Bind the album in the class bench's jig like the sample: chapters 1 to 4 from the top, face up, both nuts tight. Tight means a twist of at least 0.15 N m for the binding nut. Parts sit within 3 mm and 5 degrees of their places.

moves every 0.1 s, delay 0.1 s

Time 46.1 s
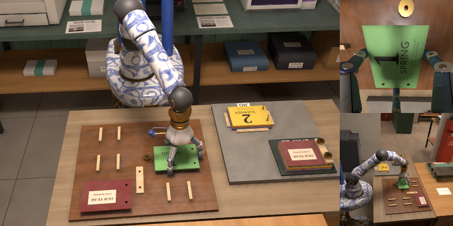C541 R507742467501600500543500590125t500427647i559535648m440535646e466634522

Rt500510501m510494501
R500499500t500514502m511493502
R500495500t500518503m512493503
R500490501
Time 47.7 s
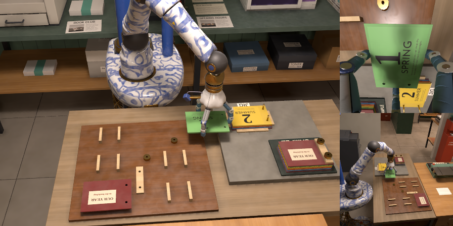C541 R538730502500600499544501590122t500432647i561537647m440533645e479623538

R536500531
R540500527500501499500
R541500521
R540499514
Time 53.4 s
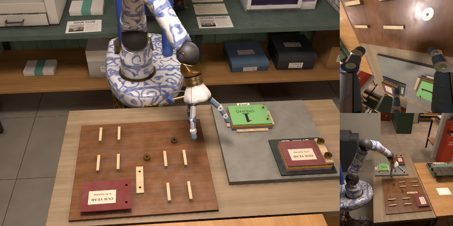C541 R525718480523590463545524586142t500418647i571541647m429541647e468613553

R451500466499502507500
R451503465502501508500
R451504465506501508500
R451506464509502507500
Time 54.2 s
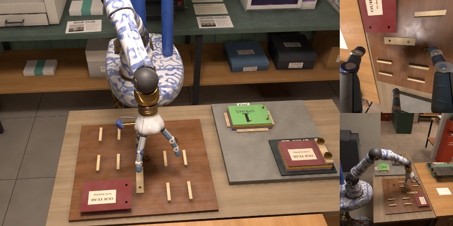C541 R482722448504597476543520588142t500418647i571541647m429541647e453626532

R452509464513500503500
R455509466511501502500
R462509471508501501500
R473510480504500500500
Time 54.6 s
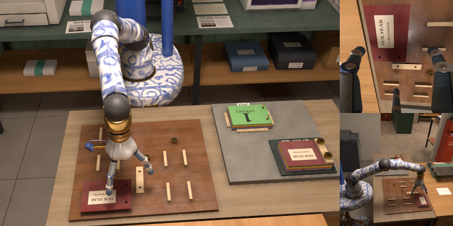C541 R462726433500600496543503590142t500418647i571541647m429541647e448646515

R484510488
R493506495500500501500
R498501498
hold
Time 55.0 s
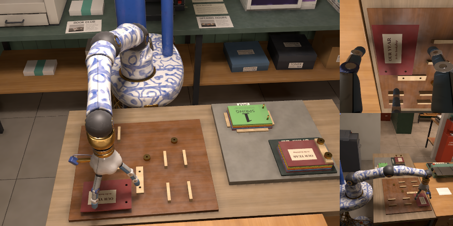C541 R453730428501600501542499591142t500418647i571541647m429541647e447658508

hold
hold
hold
hold
R501509499499500500500
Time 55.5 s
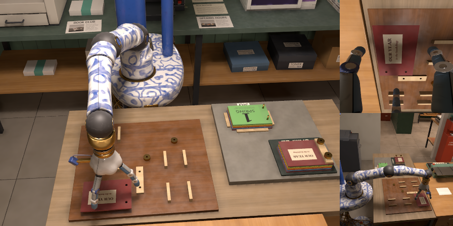C541 R453730427500600501542499591142t500418647i571541647m429541647e447658508

R501518499
R501521500
R501519500
R500517500
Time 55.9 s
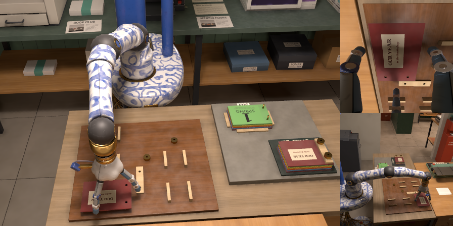C541 R454737427500600500543500591142t500418647i571541647m429541647e447659507

R500512500
R500506500
hold
hold
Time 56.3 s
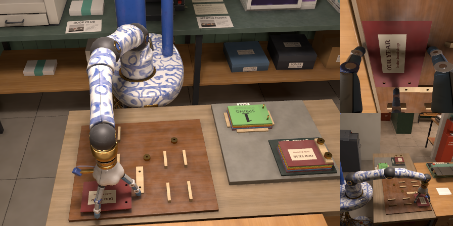C541 R454742427500600500542500591142t500418647i571541647m429541647e447661506

hold
Rt500500499i497498500m501500499
Rt500503500i493496502
Rt500504501i492496502m501499499
Rt500506501i492495502m503498500
Rt500505501i493496501m505497500
Rt500505501i494496501m505497501
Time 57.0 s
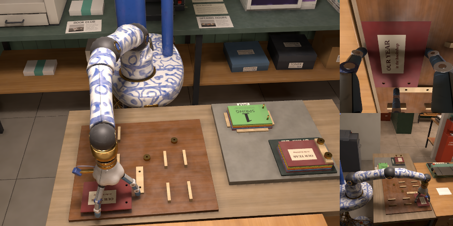C541 R454742427500600500543500590137t500423647i563537648m431540646e447661507

Rt500505500i493496500m505497500
Ri493494500m506497500
Rt500506501i494494501m505497500
Rt500510502m505497500
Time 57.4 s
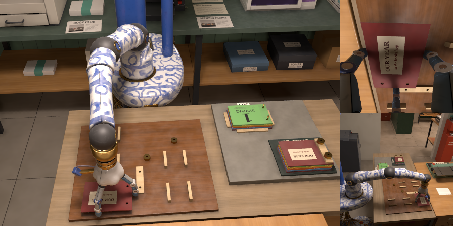C541 R454742427500600500543500590128t500425647i559536648m438536647e447661507

Rt500514502m507495500
Rt500516503m509494500
R500498500
R500494500
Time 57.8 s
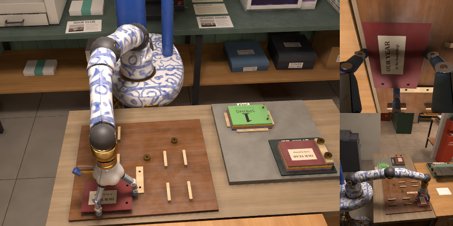C541 R454742427500600500543500591126t500427647i560537648m440536646e447661507

R501489501t500510501m502496503
R505480505t500511501m503493504
R511474510m504491504
R523479521m507488503
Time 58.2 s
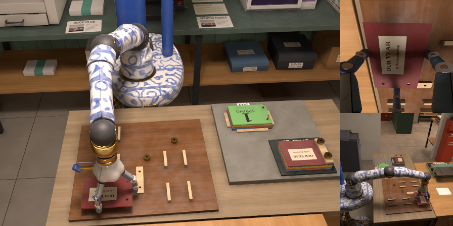C541 R454739427500600500543500591126t500428648i561538648m440536646e447658508

R534488531m509488502
R539495535t500512502i494492502m507491501
R540498536
R539499536
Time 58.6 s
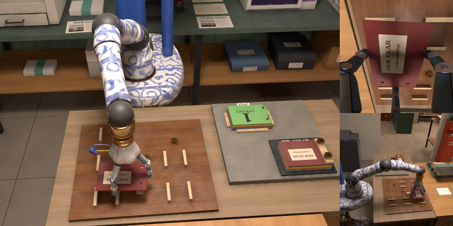C541 R468731440500600499543501590125t500428647i561538648m440532648e449643516

R539500536
R540500535
R540499535
R539499535
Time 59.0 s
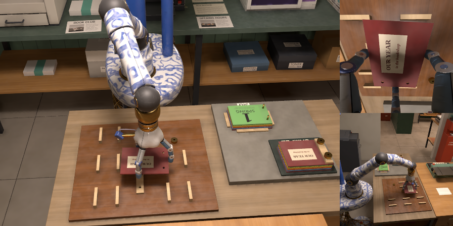C541 R483731454500600499543501590125t500428647i561538648m440532648e455633524

R539500535
R539500535
R539499535500500499500
R539499535
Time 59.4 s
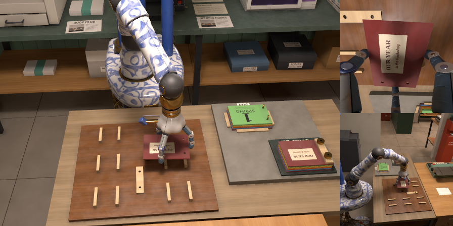C541 R502731472499600499543501590125t500428647i561538648m440532648e463626530

R540499536
R540500535
R540500535
R539499535
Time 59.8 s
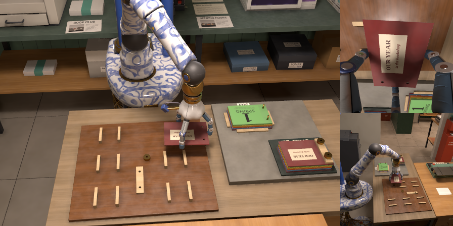C541 R519731488500600499543501590125t500428647i561538648m440532648e471623536

R539499535
R540500536
R540500534
R541499531501500499500
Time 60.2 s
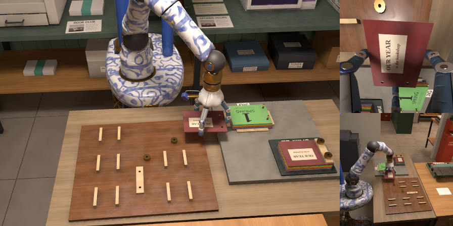C541 R536731504500600499543501590125t500428647i561538648m440532648e479622539

R544499528
R546500522
R545500515
R535500508
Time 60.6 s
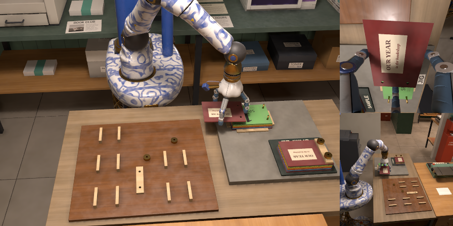C541 R553731515500600500543500590125t500428647i561538648m440532648e490625540

R524499504
R512499501
hold
R500500500
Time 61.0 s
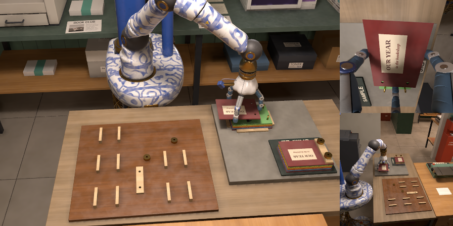C541 R567731519500600500543500590125t500428647i561538648m440532648e497629539

hold
hold
hold
R505500500500499500500
R512500500500498499500
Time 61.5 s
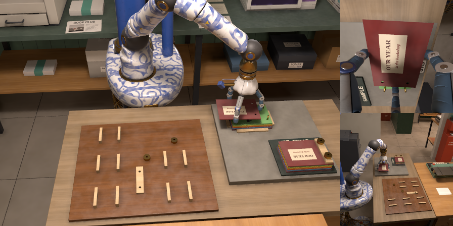C541 R567731519500600500543500590125t500428647i561538648m440532648e497629539

R520500500499498499500
R524499500499498499500
R521500501
R515500501
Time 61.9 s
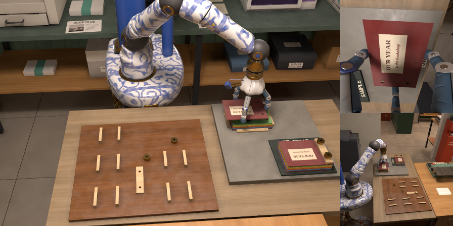C541 R575731519501600500540500592125t500428647i561538648m440532648e502633538

R508502500
R502504500
R500504500
R500504500
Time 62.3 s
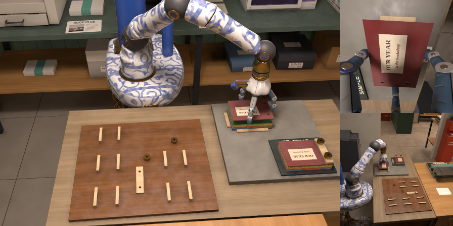C541 R579732519501600500540500592125t500428647i561538648m440532648e506636537

R500505500
R500505500
hold
hold
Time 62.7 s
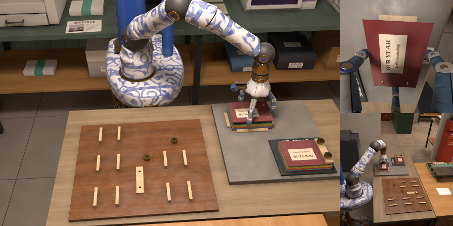C541 R579734519502600500540500592125t500428647i561538648m440532648e506636537

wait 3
R500502500
R500504500
R499505500
R499504500
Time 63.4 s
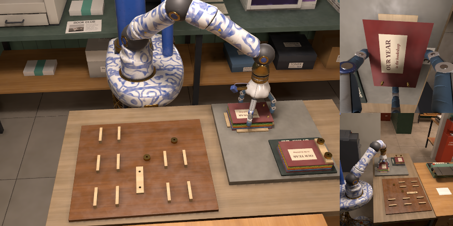C541 R579735519502600500540500592125t500428647i561538648m440532648e506637537

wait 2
R500500500
hold
Rt500509502i495494502m501502499
Rt500503501i498498501m500501500
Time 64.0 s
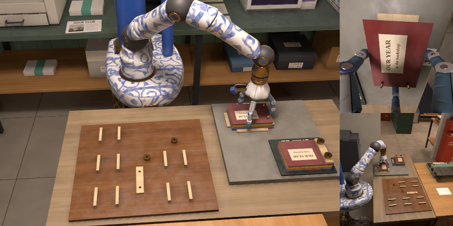C541 R579737519502600500540500592125t500428647i561538648m440532648e507637536

R500498501t500499500i501500500m500499500
R500497501t500498500i501500500m499498501
R499495500t500498500i501500500m498499501
R499489500t500498500i502501500m498501501
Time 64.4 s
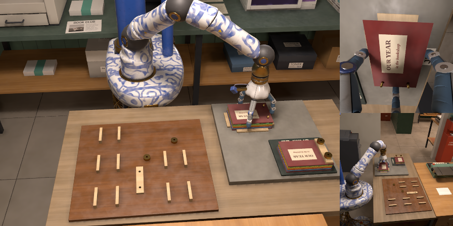C541 R579736519502600499540500592128t500427647i562539648m439533648e507637537

R500483500t500494500i505502500m495503500
R500480500t500492499i506502499m493506499
R500481500i505501500m494506499
R500488500i503500500m496504499
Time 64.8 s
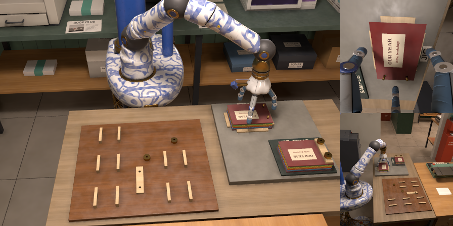C541 R579731519502600499540500592138t500422647i566541647m435535648e505635538

Ri502500500m498502499
Rt500501500
hold
hold
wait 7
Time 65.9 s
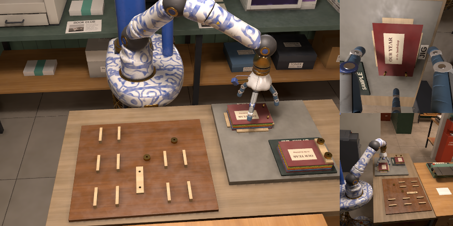C541 R579727519502600500540500592142t500418646i571541647m429540646e504634538

hold
R492499495499500498500t500503500i498498500m503499500
R483498489498500496500t500509500i493495500m508496500
R470496481496500494500t500512500i490494499m511494500
R460494474493500492500t500510500i491495499m510494500
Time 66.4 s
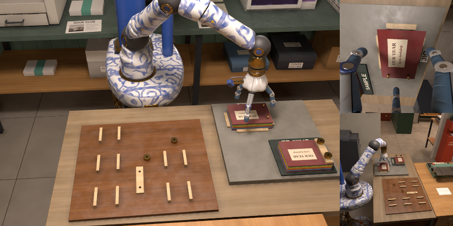C541 R574726516506600497540500592135t500425647i566538647m435537647e500631538

R454492470490501490500t500507500i491495500m510495500
R450491468488501489500t500505500i490494500m510494500
R449492467486501490500t500505500i490494500m510494500
R448493466486501492500t500506500i490495500m510494500
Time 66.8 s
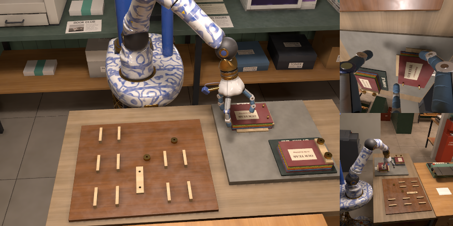C541 R554723501522596481541508591108t500435647i553531647m448530647e483620544

R449494467488501496500t500507500i490494500m510494500
R450496466489502500500t500508500i490494500m510494499
R450498465493502503500t500509500i490494497m510494495
R450501465497502506500t500509500i490494492m511494491
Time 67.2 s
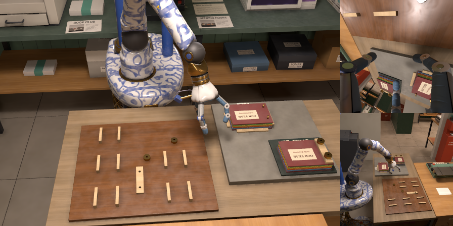C541 R535721487527590466544521588087t500443647i543525647m458524647e471614552

R450503464502502508500t500509500i489494489m511494488
R450505464506502510500t500509498i490495490m508495491
R450507463511502510500t500511492i496498494m503498494
R451509463514502510500t500512489i497498497m502499498
